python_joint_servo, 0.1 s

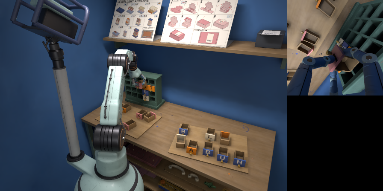R joints -29 38 64 -12 57 32, 614 297 259, 31 1 -95, 95 2 31, 35, tips 0 -9 141, 31 12 146, -31 12 145. Torso joints 307. Base. Camera -458 -532 871, 71 52 -47, 56 -82 -6
arm.servo_j([-0.505, 0.665, 1.122, -0.216, 0.998, 0.563])
arm.gripper.move(0.035)
arm.move_thumb(0.000, -0.009, 0.141)
arm.move_index(0.031, 0.012, 0.146)
arm.move_middle(-0.031, 0.012, 0.145)
torso.move(0.307)
base.move(0.000, 0.000, 0.000)

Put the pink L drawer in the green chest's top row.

arm.servo_j([-0.507, 0.660, 1.132, -0.222, 0.987, 0.568])
arm.gripper.move(0.020)
arm.move_thumb(0.000, -0.007, 0.140)
arm.move_index(0.009, 0.007, 0.139)
arm.move_middle(-0.011, 0.006, 0.138)
